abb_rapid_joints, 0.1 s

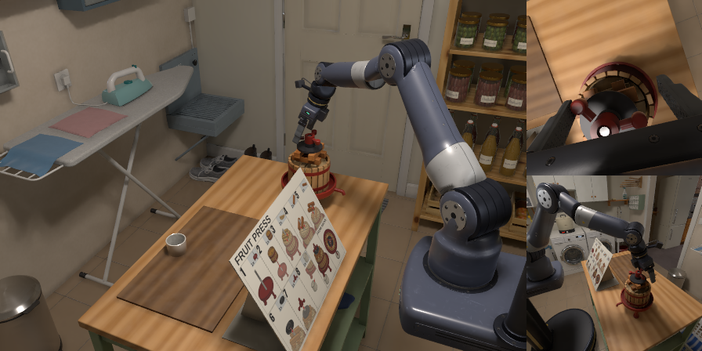R joints 41 53 54 14 57 -42, 585 -388 249, 35 -3 -93, -9 -100 0, 100. Torso joints 585. Base. Camera 127 927 942, 36 -77 -52, -91 -40 -3
MoveAbsJ [40.6,53.0,53.8,14.3,56.8,-41.6], vmax, fine, tool0;
g_MoveTo 100.1;
Set_torso [585.5];
Set_base [0.0,0.0,0.0];

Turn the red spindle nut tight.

MoveAbsJ [40.7,52.7,54.3,14.4,56.6,-41.7], vmax, fine, tool0;
g_MoveTo 100.0;
Set_base [0.0,0.1,0.0];
